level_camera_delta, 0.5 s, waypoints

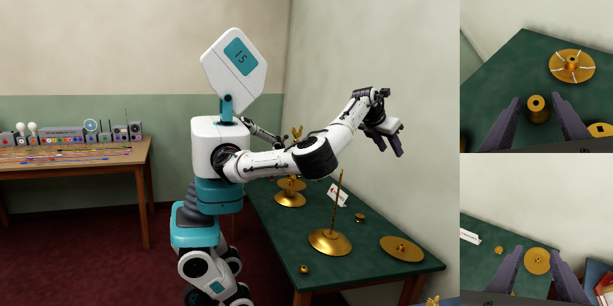R 559 288 853, 64 71 31, 43 0 -90, 48. L 437 696 1792, 46 71 53, 76 0 -65, 54. Base. Camera 741, 1 34 94, 100 -2 0

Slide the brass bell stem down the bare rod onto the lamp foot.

R500500500 L499500501500500500446 B500500500
